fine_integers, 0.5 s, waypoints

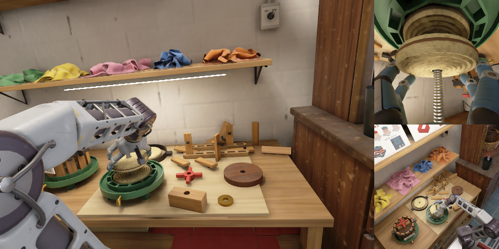R 621 83 135, 53 45 -72, -65 76 0, 126, tips 19 -70 146, 18 72 146, -18 56 148, -18 -54 148. Base. Camera -54 -240 458, 94 14 -31, 11 -99 -11
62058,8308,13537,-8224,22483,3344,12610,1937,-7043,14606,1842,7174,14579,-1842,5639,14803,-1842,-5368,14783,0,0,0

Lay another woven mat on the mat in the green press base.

62037,8344,10142,-8227,22506,3323,11115,1747,-2494,14906,2042,377,14473,-1642,-962,13003,-1642,927,12984,-2,-1,0
